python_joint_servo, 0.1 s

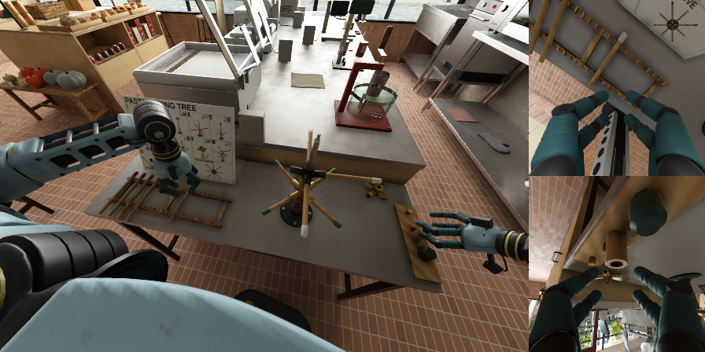R joints 102 82 -127 97 133 -35 -155, 507 -348 871, 45 53 -72, -76 65 0, 44, tips 18 -30 131, 19 30 131, -19 31 131, -19 -30 131. L joints 118 98 -117 134 -94 98 -7, 314 366 942, -6 8 -100, 71 -70 -10, 21, tips 19 19 131, 19 -18 131, -19 -19 131, -19 18 131. Torso joints 675. Base. Camera 123 28 1370, 58 24 -78, 37 -93 0
right.servo_j([1.776, 1.434, -2.209, 1.687, 2.314, -0.614, -2.712])
right.gripper.move(0.044)
right.move_thumb(0.018, -0.030, 0.131)
right.move_index(0.019, 0.030, 0.131)
right.move_middle(-0.019, 0.031, 0.131)
right.move_ring(-0.019, -0.030, 0.131)
left.servo_j([2.058, 1.706, -2.043, 2.346, -1.639, 1.714, -0.127])
left.gripper.move(0.021)
left.move_thumb(0.019, 0.019, 0.131)
left.move_index(0.019, -0.018, 0.131)
left.move_middle(-0.019, -0.019, 0.131)
left.move_ring(-0.019, 0.018, 0.131)
torso.move(0.675)
base.move(0.000, 0.000, 0.000)

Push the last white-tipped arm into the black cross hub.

right.servo_j([1.776, 1.434, -2.209, 1.687, 2.313, -0.613, -2.711])
right.gripper.move(0.045)
right.move_index(0.019, 0.031, 0.132)
right.move_middle(-0.019, 0.030, 0.131)
left.servo_j([2.005, 1.802, -2.061, 2.330, -1.733, 1.642, -0.439])
left.move_index(0.019, -0.019, 0.130)
left.move_middle(-0.019, -0.018, 0.131)
